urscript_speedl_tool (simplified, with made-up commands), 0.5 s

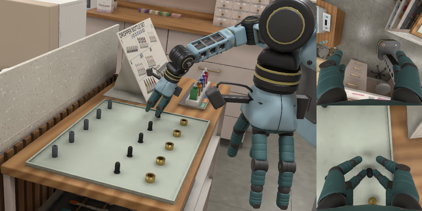R 47 557 1339, -32 94 13, 37 0 93, 29, tips 19 -23 131, 19 23 131, -19 14 133, -19 -12 132. L 175 297 511, 0 100 0, -6 0 100, 112, tips 19 66 131, 19 -66 131, -19 -66 131, -19 66 131. Base. Camera 1459, 4 38 93, 99 -10 0

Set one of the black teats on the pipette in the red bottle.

right: speedl(in_tool([0.005, 0.001, -0.018, 0.00, 0.00, 0.00]), a=5)
right: rq_move(188)
right: set_thumb([0.000, 0.000, 0.000])
right: set_index([0.000, 0.000, 0.000])
right: set_middle([0.000, 0.000, 0.000])
right: set_ring([0.000, 0.000, 0.000])
left: speedl(in_tool([0.000, 0.000, 0.000, 0.00, 0.00, 0.00]), a=5)
left: rq_move(0)
left: set_thumb([0.000, 0.000, 0.000])
left: set_index([0.000, 0.000, 0.000])
left: set_middle([0.000, 0.000, 0.000])
left: set_ring([0.000, 0.000, 0.000])
set_base([0.000, 0.000, 0.000])
